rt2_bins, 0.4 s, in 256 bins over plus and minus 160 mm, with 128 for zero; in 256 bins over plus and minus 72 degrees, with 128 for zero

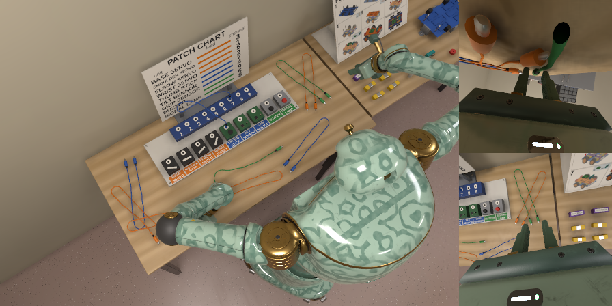R 417 -402 249, 49 5 -87, 8 -100 -1, 26. L 297 424 15, -11 81 -57, -99 -13 0, 26. Base. Camera 35 424 1412, 29 -21 -93, -55 -83 1

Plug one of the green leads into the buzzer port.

0 128 128 128 128 128 128 195 129 128 129 128 129 128 255 128 128 128
